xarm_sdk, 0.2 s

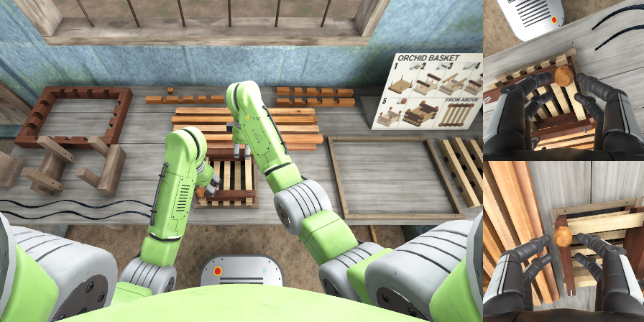R 518 -7 912, 0 0 -100, -99 11 0, 37, tips 18 -26 147, 18 27 147, -18 26 147, -18 -27 147. L 372 127 912, 0 0 -100, 35 94 0, 37, tips 19 27 146, 18 -27 147, -18 -26 147, -18 27 147. Base. Head 0 62. Camera 97 1 1607, 47 0 -88, 0 -100 0
right.set_servo_cartesian([517.8, -6.6, 912.5, -180.0, 0.0, -96.1])
right.set_gripper_position(252)
right.move_thumb(17.9, -26.3, 146.6)
right.move_index(18.4, 27.1, 147.0)
right.move_middle(-18.4, 26.2, 146.6)
right.move_ring(-18.4, -26.7, 146.7)
left.set_servo_cartesian([372.3, 126.8, 912.2, -179.9, 0.2, 159.5])
left.set_gripper_position(252)
left.move_thumb(18.8, 26.6, 146.5)
left.move_index(18.4, -26.8, 146.6)
left.move_middle(-18.4, -26.2, 146.6)
left.move_ring(-18.4, 26.7, 146.6)
base.move(0.0, 0.0, 0.0)
head.move(-0.1, 62.0)

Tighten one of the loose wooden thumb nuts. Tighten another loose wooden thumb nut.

right.set_servo_cartesian([509.8, -8.3, 912.0, -180.0, 0.0, -68.7])
right.set_gripper_position(251)
right.move_thumb(17.9, -26.1, 146.6)
right.move_index(18.4, 26.9, 147.0)
right.move_middle(-18.4, 26.1, 146.4)
right.move_ring(-18.4, -25.8, 146.0)
left.set_servo_cartesian([372.8, 135.0, 912.0, -179.8, 0.0, 186.7])
left.set_gripper_position(251)
left.move_thumb(18.8, 27.2, 146.4)
left.move_index(18.4, -26.6, 146.6)
left.move_middle(-18.4, -26.1, 146.4)
left.move_ring(-18.4, 25.9, 146.4)
base.move(-0.1, 0.0, 0.0)
head.move(-0.1, 61.9)
